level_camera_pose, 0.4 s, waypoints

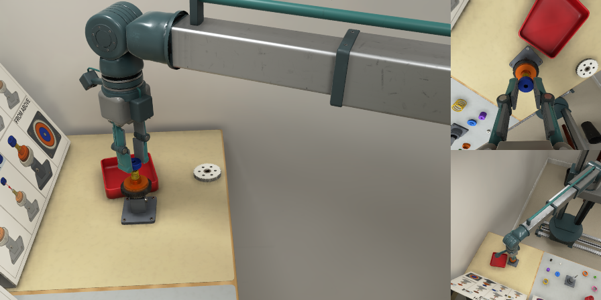R -164 517 781, 0 100 0, 63 0 78, 25. Camera 634, -1 54 84, 100 1 0
R459629445500600500563500578025

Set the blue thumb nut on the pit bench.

R459625445500600500561500579000
